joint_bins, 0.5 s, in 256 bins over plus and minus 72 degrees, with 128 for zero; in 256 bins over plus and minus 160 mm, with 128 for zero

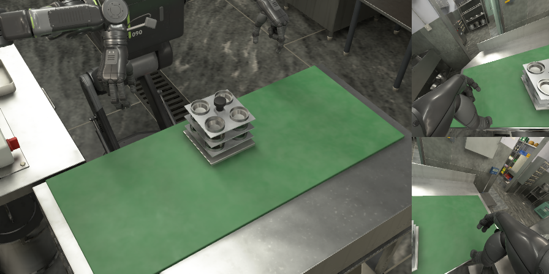R joints 137 53 -105 133 -96 98 -56, 395 -217 225, 15 15 -98, 70 -71 0, 51, tips 14 14 124, 24 79 125, 6 79 125, -10 40 66, -21 39 59. L joints 114 69 -78 134 79 -92 86, 398 245 223, 7 -19 -98, -94 -34 0, 44, tips 15 -6 124, 15 -87 125, 6 -43 74, -10 -40 66, -21 -39 59. Torso joints 246. Base. Camera 1326 -574 1079, -58 38 -72, 54 84 1

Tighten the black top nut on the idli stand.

done
